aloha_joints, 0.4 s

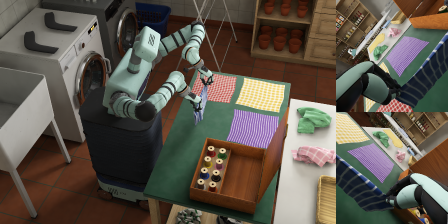R joints 136 68 -90 129 -127 97 -114, 482 -104 176, 0 1 -100, 100 -6 0, 0, tips 13 41 103, 17 52 105, 3 47 104. L joints 117 67 -68 127 112 -108 119, 491 103 176, 0 0 -100, -100 5 0, 0, tips 12 -30 103, 18 -39 104, 5 -43 103. Torso joints 114. Base. Camera 851 -1495 1550, -25 67 -69, 95 30 -5
[2.038, 1.170, -1.183, 2.225, 1.954, -1.891, 2.079, 0.00, 0.012, -0.030, 0.103, 0.018, -0.039, 0.104, 0.005, -0.043, 0.103, 2.375, 1.191, -1.563, 2.247, -2.212, 1.686, -1.997, 0.00, 0.013, 0.041, 0.103, 0.017, 0.052, 0.105, 0.003, 0.047, 0.104, 0.114, 0.000, 0.000, 0.000]

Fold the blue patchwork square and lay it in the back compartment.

[2.059, 1.175, -1.178, 2.210, 1.982, -1.899, 2.067, 0.00, 0.018, -0.063, 0.085, 0.013, -0.015, 0.089, 0.004, -0.037, 0.099, 2.393, 1.193, -1.555, 2.232, -2.192, 1.698, -2.020, 0.00, 0.016, 0.063, 0.090, 0.017, 0.037, 0.099, 0.004, 0.039, 0.101, 0.114, 0.000, 0.000, 0.000]
